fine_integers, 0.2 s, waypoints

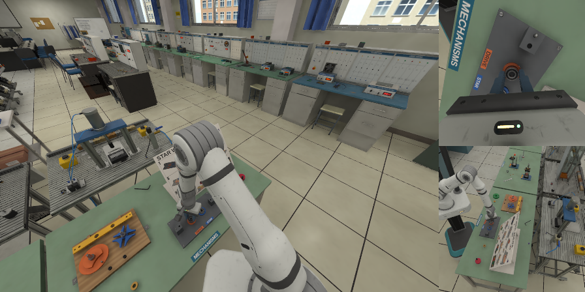R 324 355 46, -10 2 -99, 13 99 1, 30. Base. Camera 8 161 835, 75 10 -65, 13 -99 0
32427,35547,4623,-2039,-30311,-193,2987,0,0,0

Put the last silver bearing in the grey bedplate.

32432,35594,4529,-2051,-30308,-179,0,2,-1,1
